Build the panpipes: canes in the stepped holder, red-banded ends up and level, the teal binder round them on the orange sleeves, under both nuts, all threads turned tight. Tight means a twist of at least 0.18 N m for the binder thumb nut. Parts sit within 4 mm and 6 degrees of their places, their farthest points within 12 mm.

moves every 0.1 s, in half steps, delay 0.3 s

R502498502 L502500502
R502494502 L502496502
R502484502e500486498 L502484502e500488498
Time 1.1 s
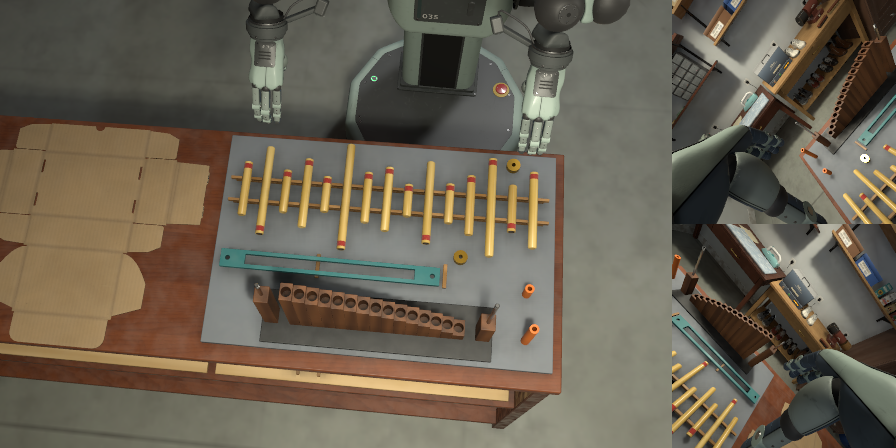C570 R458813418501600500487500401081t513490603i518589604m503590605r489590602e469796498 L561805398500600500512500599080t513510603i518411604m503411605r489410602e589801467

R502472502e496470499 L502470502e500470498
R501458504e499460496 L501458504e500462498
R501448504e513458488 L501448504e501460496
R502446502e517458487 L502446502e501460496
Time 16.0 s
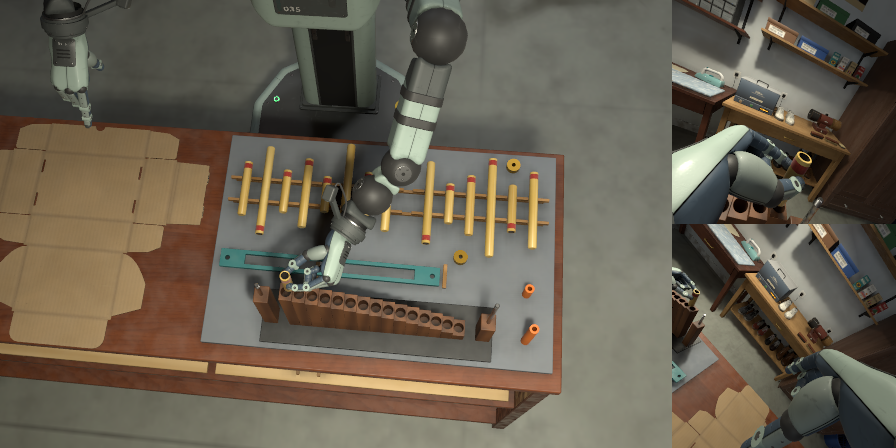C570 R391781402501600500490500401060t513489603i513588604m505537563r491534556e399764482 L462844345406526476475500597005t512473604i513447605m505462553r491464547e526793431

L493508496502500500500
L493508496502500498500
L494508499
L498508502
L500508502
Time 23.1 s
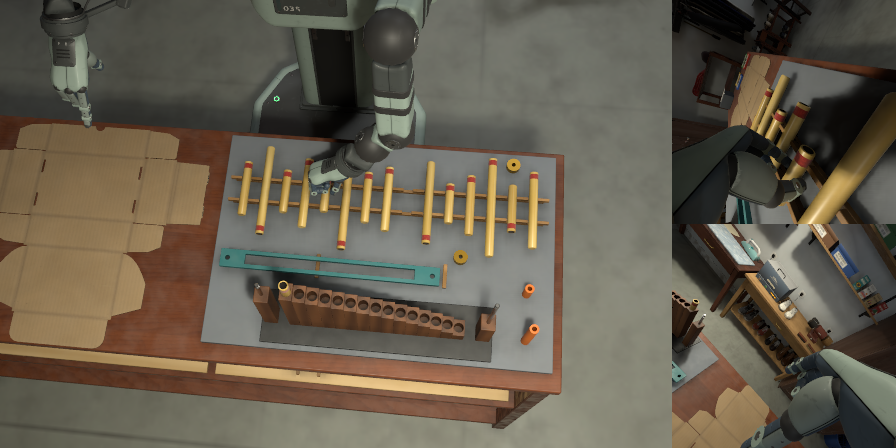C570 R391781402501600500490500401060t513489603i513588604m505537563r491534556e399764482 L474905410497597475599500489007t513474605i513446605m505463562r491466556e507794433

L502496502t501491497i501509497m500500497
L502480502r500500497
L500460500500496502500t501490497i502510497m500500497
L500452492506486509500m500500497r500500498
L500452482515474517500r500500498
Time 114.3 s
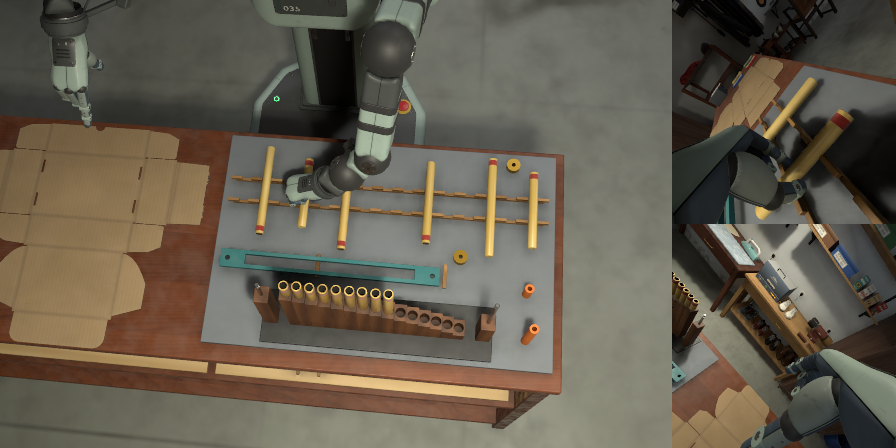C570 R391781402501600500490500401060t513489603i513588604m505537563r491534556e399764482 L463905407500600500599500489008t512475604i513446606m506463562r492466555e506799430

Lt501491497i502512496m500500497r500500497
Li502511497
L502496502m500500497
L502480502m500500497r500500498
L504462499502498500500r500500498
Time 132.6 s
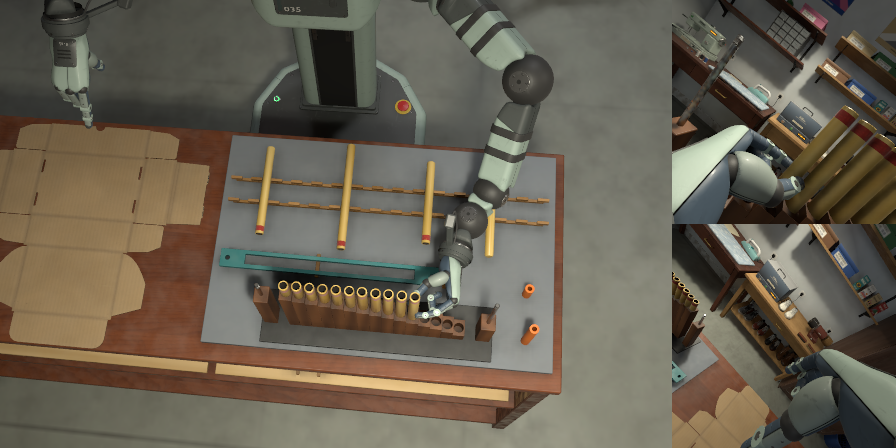C570 R391781402501600500490500401060t513489603i513588604m505537563r491534556e399764482 L517872338412499452452498588005t512472604i513446605m505462552r491464547e569838435

Lt500503500i500497500
Lt500504500i500496500
Lt500505500m500501502r500501502
Li500499500m500501506r500501504
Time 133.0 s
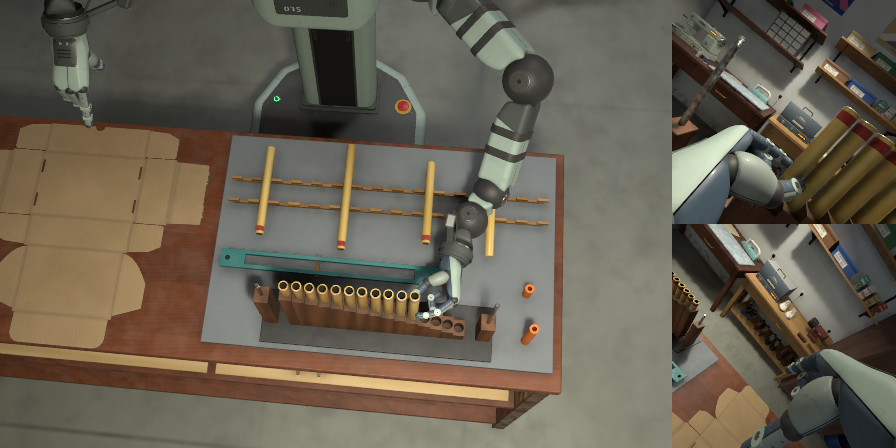C570 R391781402501600500490500401060t513489603i513588604m505537563r491534556e399764482 L517872339412499452452498588008t512474605i513445605m505462552r491464547e569838435

L501498504t501502500m500501507r500501504
L516496512t501503500i500498500m500501506r500501505
L531494519502500500500m500500504
L532498523513500495500m500500502r501501504
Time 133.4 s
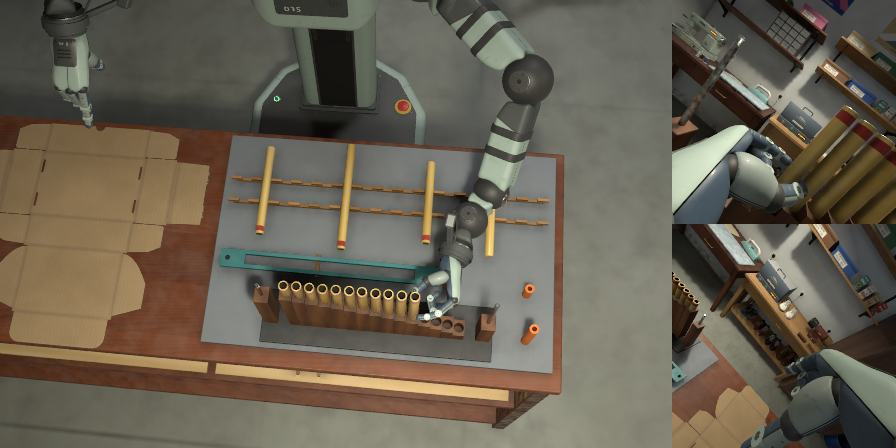C570 R391781402501600500490500401060t513489603i513588604m505537563r491534556e399764482 L517872339412499452452498588014t512479605i513442605m505464556r491465550e569838435

L523504525527498489500m500500502
L511510527535496487500m500499501
L502516527540496484500m500499501
L500518531543496482500e516458522
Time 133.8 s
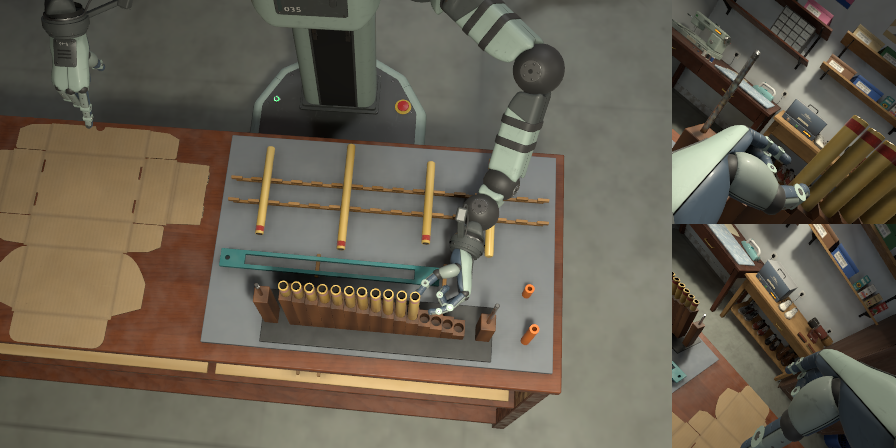C570 R391781402501600500490500401060t513489603i513588604m505537563r491534556e399764482 L523873342413505452451493587017t513481605i513439605m505464561r492466555e574835439

L499516535541494480500e507456516
L500518541541494478500e498456508
L500518547539492478500e491456502
L499516553540490476500
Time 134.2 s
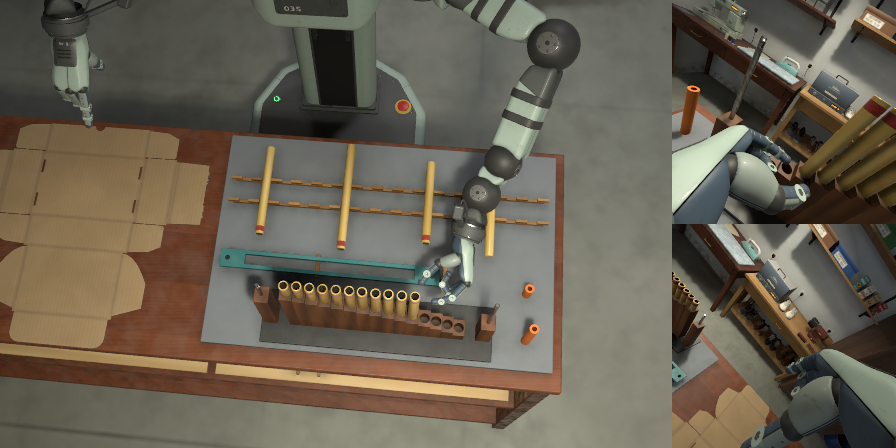C570 R391781402501600500490500401060t513489603i513588604m505537563r491534556e399764482 L524877348416529454446474580018t513482605i513439605m505463562r492466555e579825445

L498518559541490472500
L498518567542488468500
L499518573542484466500
L500516580540482464500
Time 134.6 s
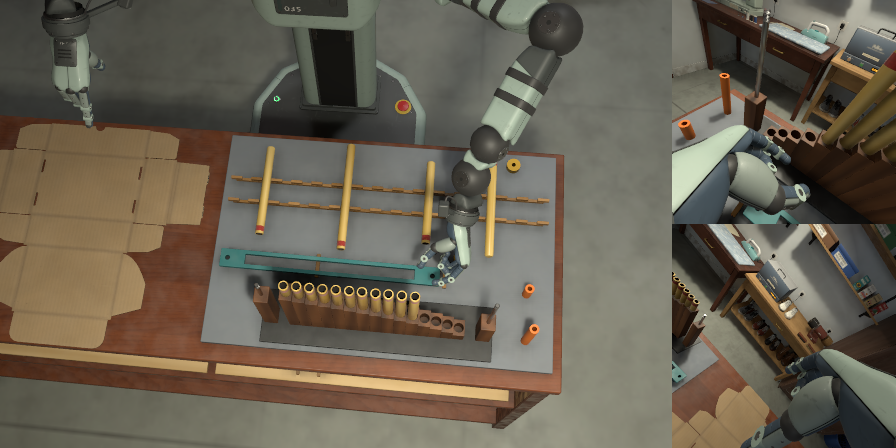C570 R391781402501600500490500401060t513489603i513588604m505537563r491534556e399764482 L524882359427556461436461566018t513482605i513439605m505463562r492466555e578815446

L500516586538482463500
L499514590537480461500
L497514589535478460500
L496514589533476458500
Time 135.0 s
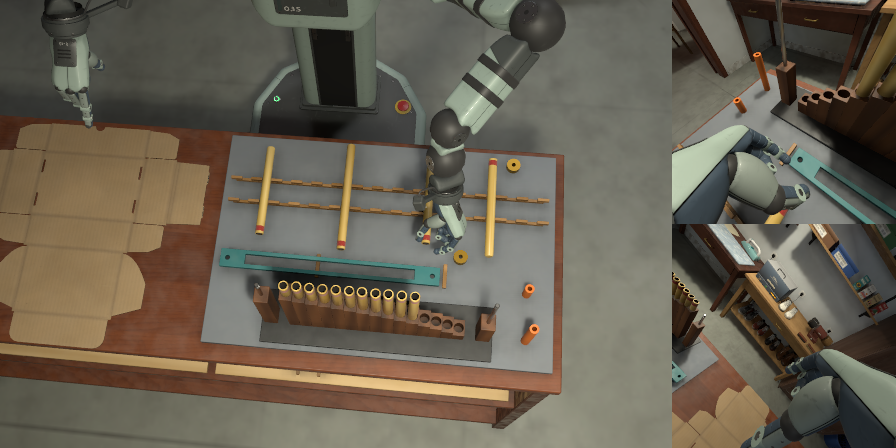C570 R391781402501600500490500401060t513489603i513588604m505537563r491534556e399764482 L526887376448582475419463546018t513482605i513439605m505463562r492466555e568803442

L496516587529476457500e372474467
L497520573523478460500e364480475
L496526558517480467500e377500480
L499534535510488480500e424520482
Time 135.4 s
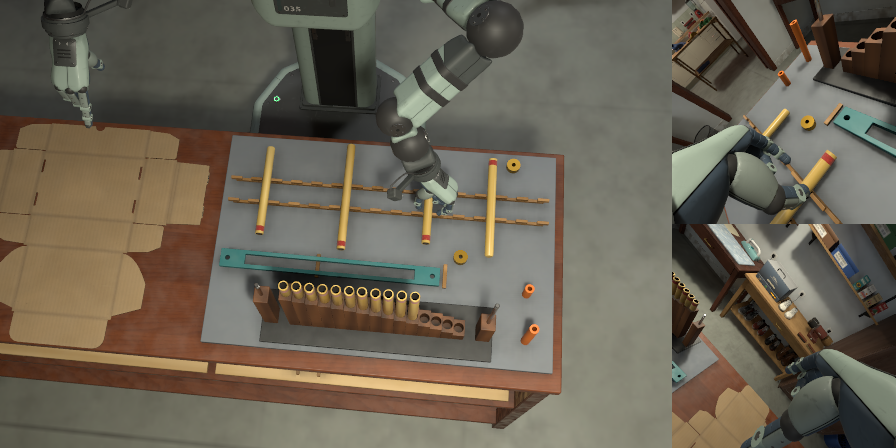C570 R391781402501600500490500401060t513489603i513588604m505537563r491534556e399764482 L527890395479597491404482523018t513482605i513439605m505463562r492466555e549795435

L501536513
L504524503
hold
hold
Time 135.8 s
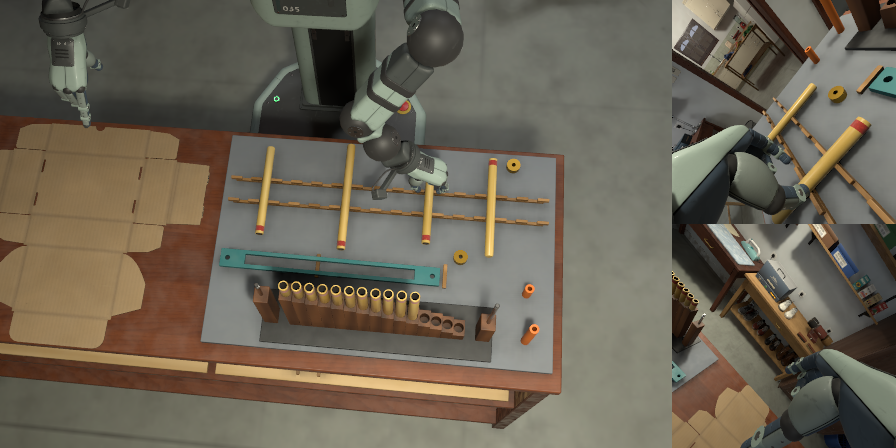C570 R390781402501600500490500401060t513489603i513588604m505537563r491534556e399764482 L527896406501600500401501511018t513482605i513439605m505463562r492466555e525794431

hold
L499514504
L502528502
L502532502
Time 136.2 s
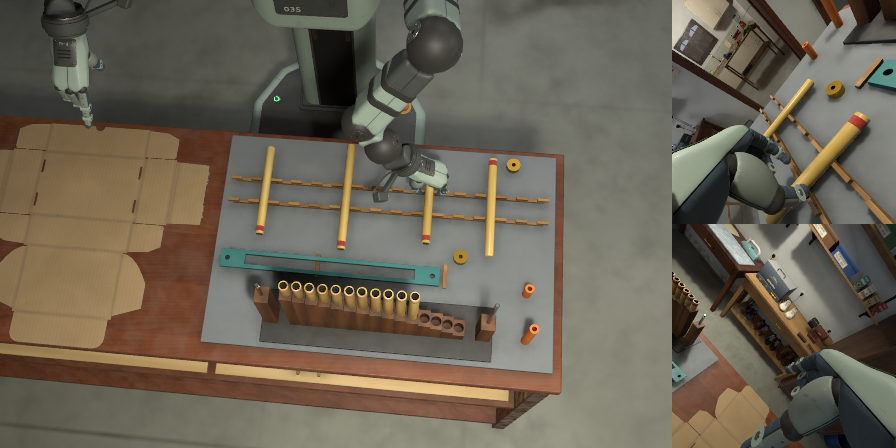C570 R391781402501600500490500401060t513489603i513588604m505537563r491534556e399765482 L527898406500600500401500511018t513482605i513439605m505463562r492466555e525796430

L502528502t500498500i500501500
L502516502t500495500i500504500
Lt500495500
Lt500495500i500504500
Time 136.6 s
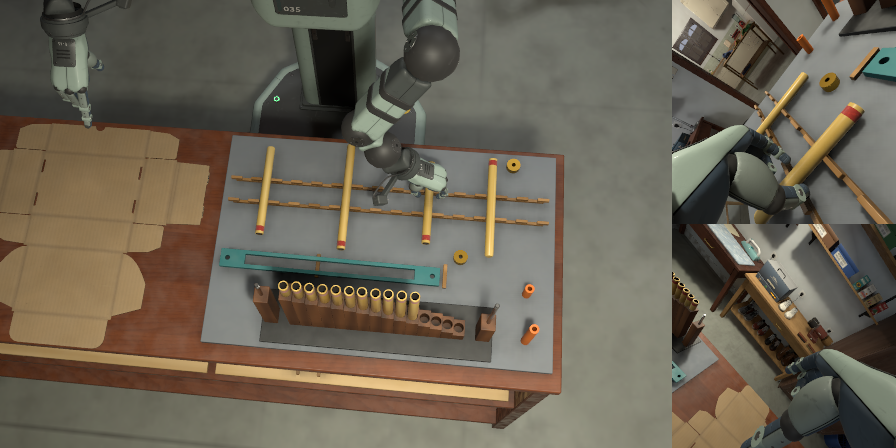C570 R391781402501600500490500401060t513489603i513588604m505537563r491534556e399765482 L527904406500600500401500511018t513482605i513439605m505463562r492466555e524799428

Lt500496500i500505500
Lt500496500
Lt500496500i500505500
Lt500495500i500505500
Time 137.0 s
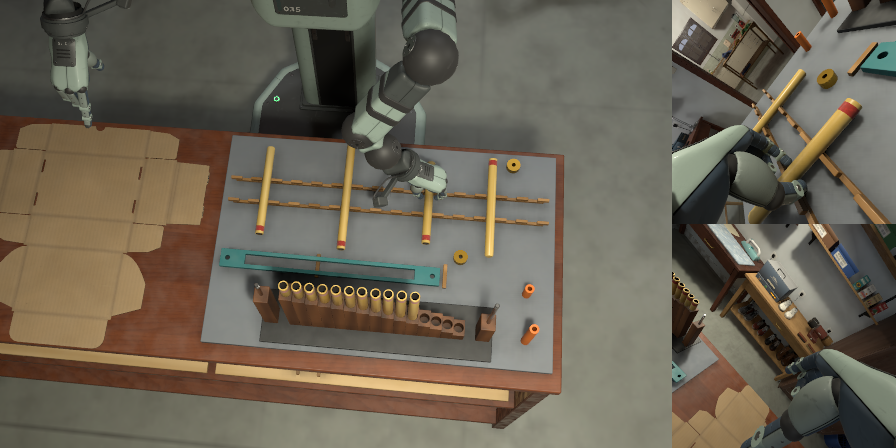C570 R391781402501600500490500401060t513489603i513588604m505537563r491534556e399765482 L527905406500600500401500511010t513476605i513443605m505463562r492466555e523801427

Lt500497499i500504499
Lt500493497i501508497m500500498r500500498
L502496502t501491497i502509497m500500497
L502480502t501489497i502509497r500500497
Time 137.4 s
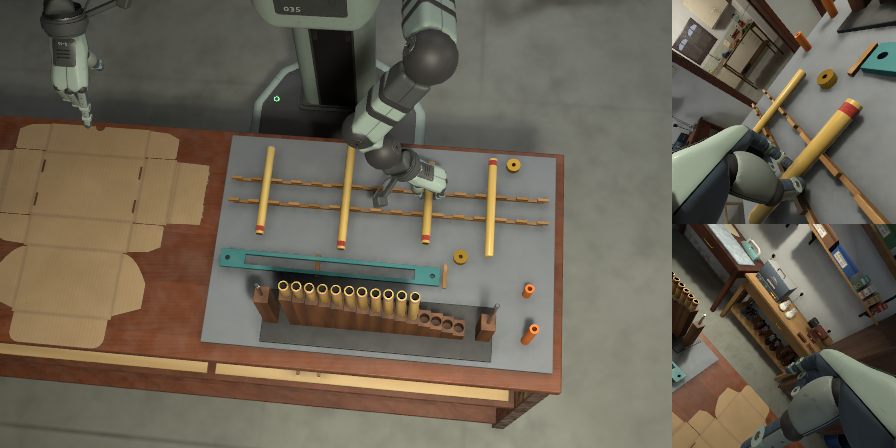C570 R391781402501600500490500401060t513489603i513588604m505537563r491534556e399765482 L527905406500600500401500511006t513474605i513447606m505463562r492466555e523801427

L500462498500500502500m500500497
L503456484497506514500r500500498
L505458466494514527500m500500497r500500498
L507462446488520538500
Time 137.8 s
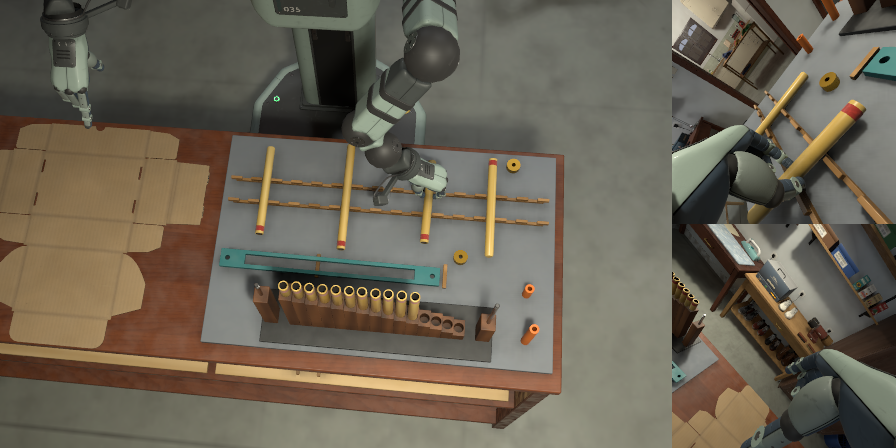C570 R391781402501600500490500401060t513489603i513588604m505537563r491534556e399765482 L527902406500600500401500511005t513473604i514448605m505463559r492466553e524800428

L511464431480522545500m500500497r499500498
L510466422476524548500
L509468420472524547500m500500498r500500498
L506468422468522546500
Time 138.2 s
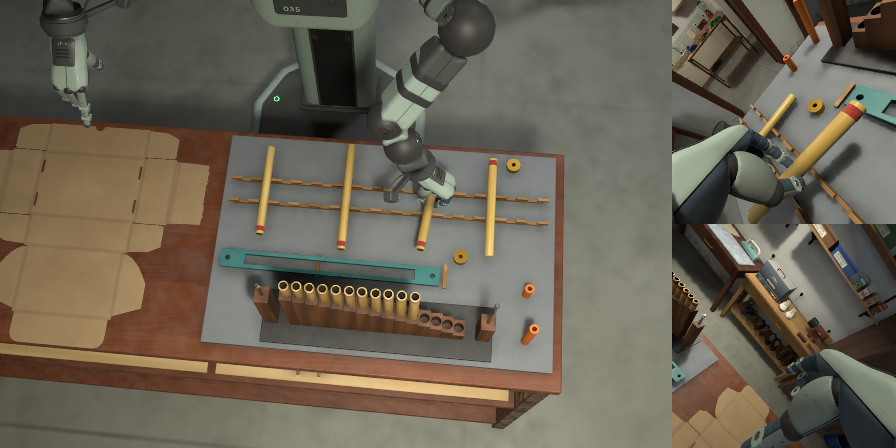C570 R391781402501600500490500401060t513489603i513588604m505537563r491534556e399765482 L527894396477597495405479523005t513473604i514447605m505463556r492466551e538791434

L508468424466522544500m500499498r500499498
L507468428463522541500
L508468434461520541500
L507468440459520540500
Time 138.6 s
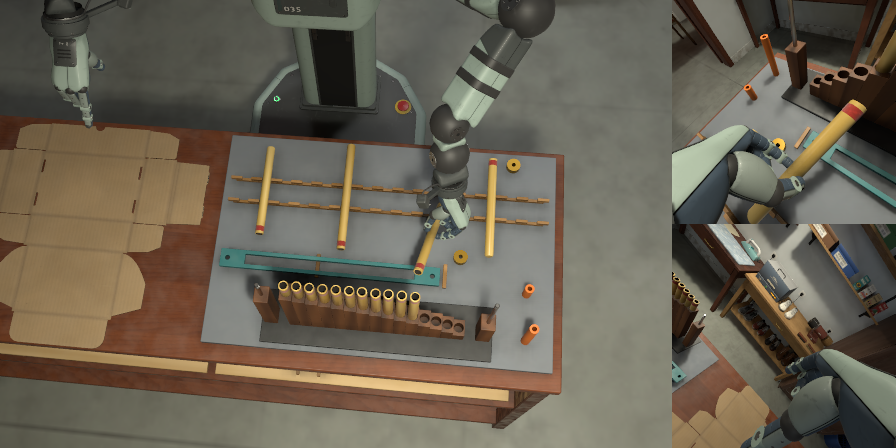C570 R391781402501600500490500401060t513489603i513588604m505537563r491534556e399765482 L528886378443580482423455546005t513473604i514447605m505463554r492466549e562794444

L506468444457518538500r500499499
L503466447456518534500
L500464451453518531500
L499464457451516529500
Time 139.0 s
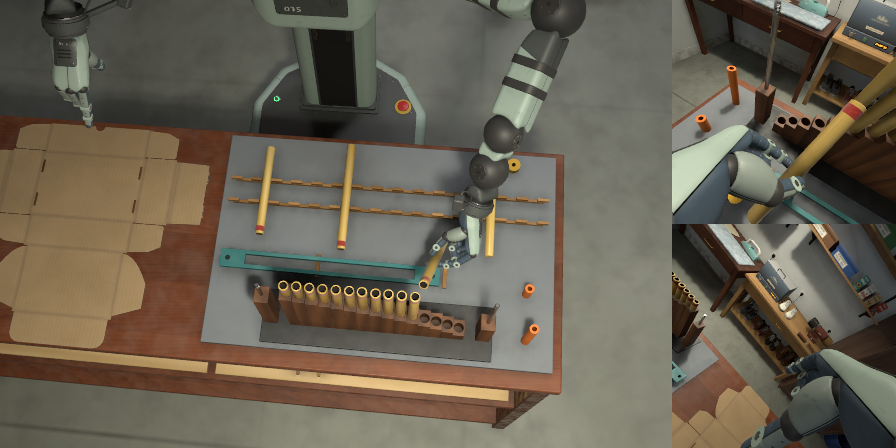C570 R391781402501600500490500401060t513489603i513588604m505537563r491534556e399765482 L529879363419552473447453570005t513473604i514447605m505462553r491465548e578806450

L496464460452516525500
L495464466450514522500
L492468472451512518500
L488478469462508515500
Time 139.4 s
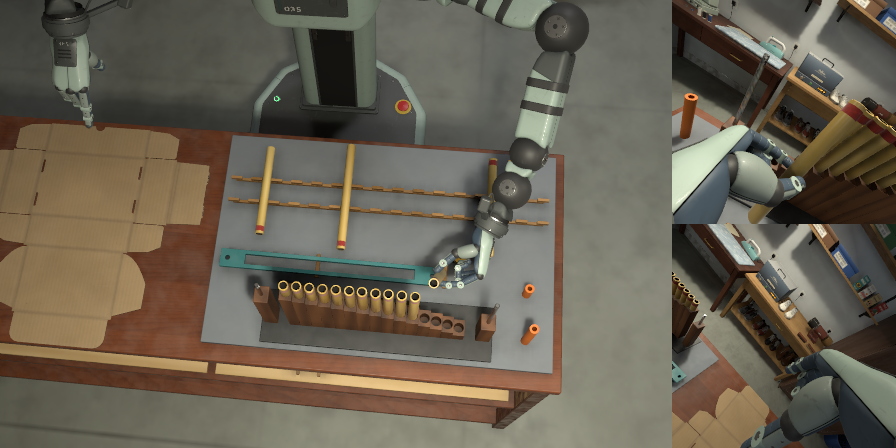C570 R391781402501600500490500401060t513489603i513588604m505537563r491534556e399765482 L529870352407522471466472589005t513473604i514447605m505462553r491464547e582819450

L481490465475506511500
L478500467487504505500
L481506472
L489502483t502490497
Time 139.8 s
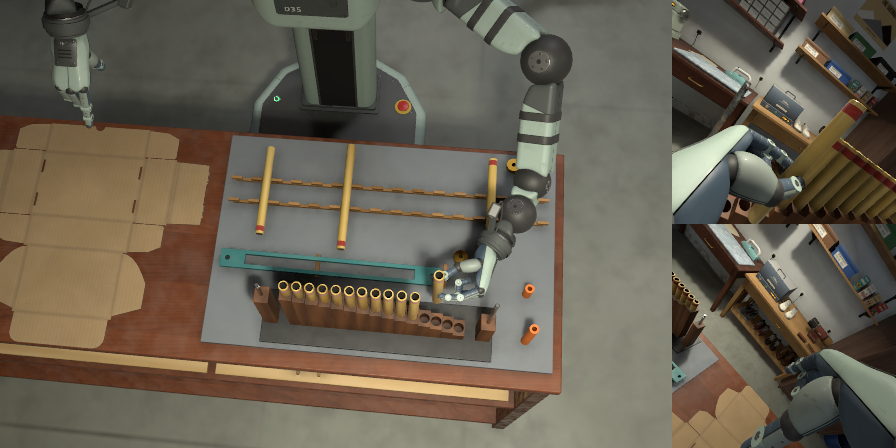C570 R391781402501600500490500401060t513489603i513588604m505537563r491534556e399765482 L528864344403503475475497597005t513473604i514447605m505462553r491464547e577832442

L495498497
hold
L499498504
hold
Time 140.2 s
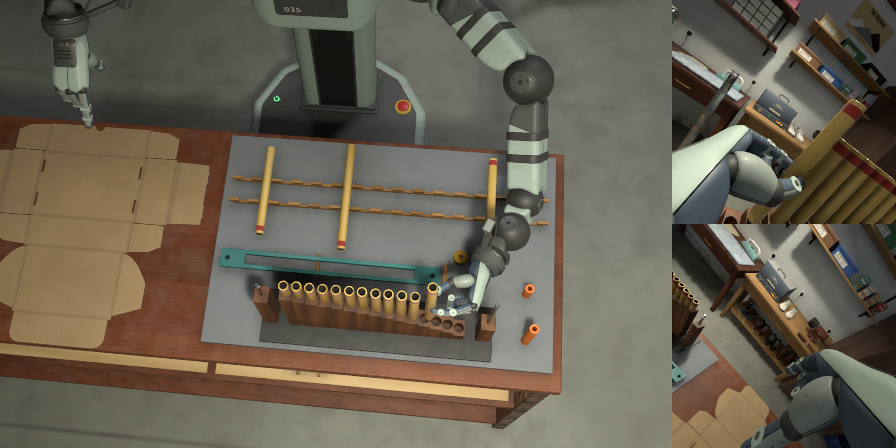C570 R391781402501600500490500401060t513489603i513588604m505537563r491534556e399765482 L525865338403500476476501597005t513473604i514447605m505462553r491464547e570839436

L494500499502498500500
L491502496
L490504498502500502500
L494506499
L496506501502500500500
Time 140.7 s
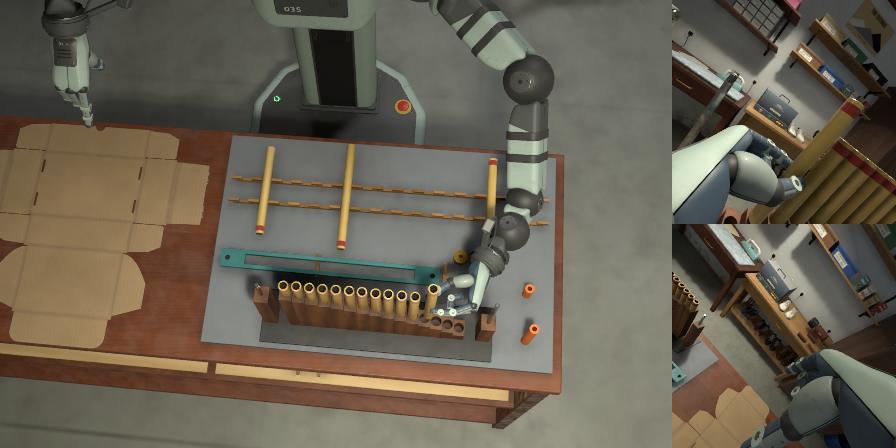C570 R391781402501600500490500401060t513489603i513588604m505537563r491534556e399765482 L525865338403500476476500597005t513473604i514447605m505462553r491464547e570839436

L497506504
L499508504
L498510502
L498506502
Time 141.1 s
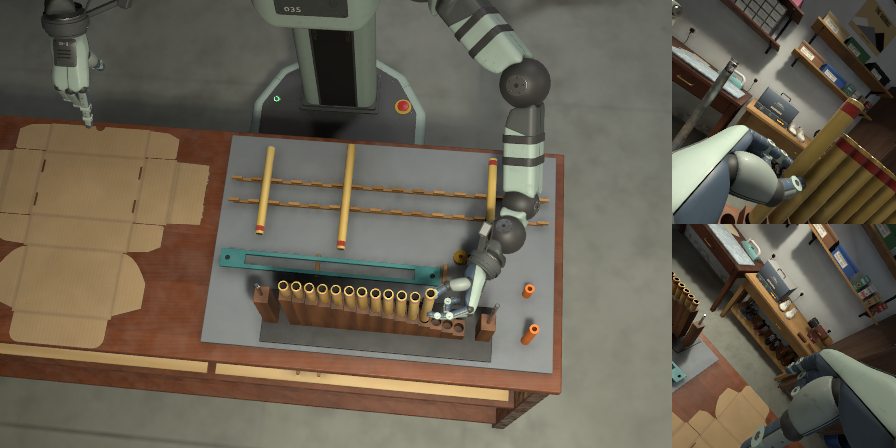C570 R391781402501600500490500401060t513489603i513588604m505537563r491534556e399765482 L523867337403500476476499597005t513473604i514447605m505462553r491464547e568840435

hold
hold
hold
hold
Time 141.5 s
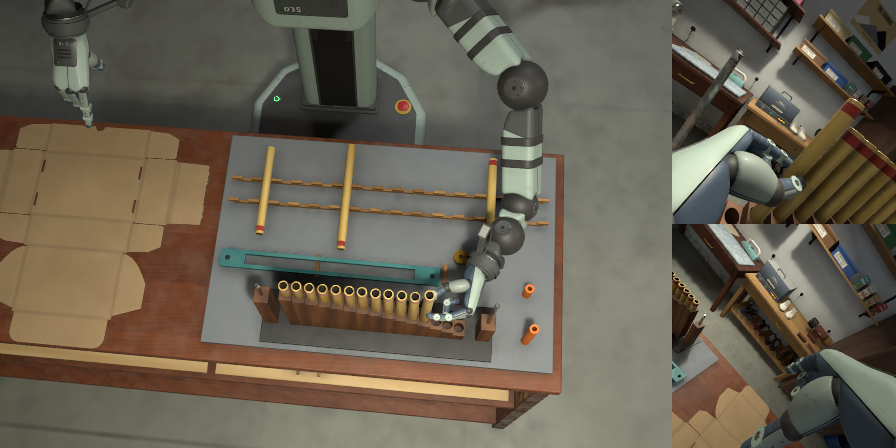C570 R391781402501600500490500401060t513489603i513588604m505537563r491534556e399765482 L523869337403500476476498597005t513473604i514447605m505462553r491464547e567842434

hold
L499496504
hold
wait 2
L497510504
